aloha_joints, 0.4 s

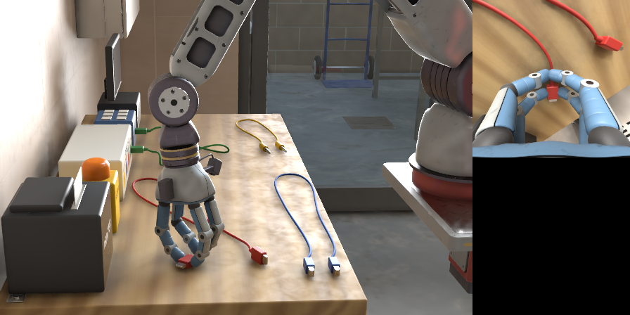R joints -12 40 109 12 37 -137, 782 133 14, -12 10 -99, -74 66 16, 0, tips 18 -8 143, 18 3 141, -18 18 146, -18 -13 144. Torso joints 387. Base. Camera 846 1180 536, -12 -94 -32, -99 12 1
[-0.202, 0.702, 1.901, 0.210, 0.643, -2.385, 0.00, 0.018, -0.008, 0.143, 0.018, 0.003, 0.141, -0.018, 0.018, 0.146, -0.018, -0.013, 0.144, 0.387, 0.000, 0.000, 0.000]

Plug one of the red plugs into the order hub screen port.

[-0.267, 0.670, 1.978, 0.006, 0.493, -2.151, 0.12, 0.018, -0.016, 0.147, 0.018, 0.016, 0.147, -0.018, 0.016, 0.146, -0.018, -0.016, 0.147, 0.387, 0.000, 0.000, 0.000]
